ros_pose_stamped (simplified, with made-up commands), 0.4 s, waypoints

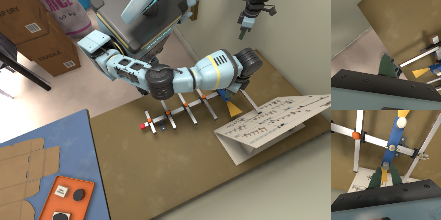R 579 40 148, 0 0 -100, -11 99 0, 25. L 440 339 192, 0 0 -100, 34 -94 0, 0. Base. Camera 643 -396 779, -34 25 -91, 73 68 -9
right_pose: {position: {x: 0.5787, y: 0.0399, z: 0.1485}, orientation: {x: -0.055, y: 0.998, z: -0.001, w: 0.001}}
right_gripper: {position: 0.0251}
left_pose: {position: {x: 0.4397, y: 0.3395, z: 0.1921}, orientation: {x: -0.985, y: -0.173, z: 0.001, w: 0.002}}
left_gripper: {position: 0.0000}
base: {forward: 0.0000, left: 0.0000, turn_left: 0.000}

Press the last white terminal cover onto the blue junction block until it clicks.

right_pose: {position: {x: 0.5785, y: 0.0397, z: 0.1503}, orientation: {x: -0.055, y: 0.998, z: -0.001, w: 0.001}}
right_gripper: {position: 0.0001}
left_pose: {position: {x: 0.4398, y: 0.3397, z: 0.1921}, orientation: {x: -0.985, y: -0.173, z: 0.001, w: 0.002}}
left_gripper: {position: 0.0001}
base: {forward: -0.0001, left: -0.0001, turn_left: 0.000}
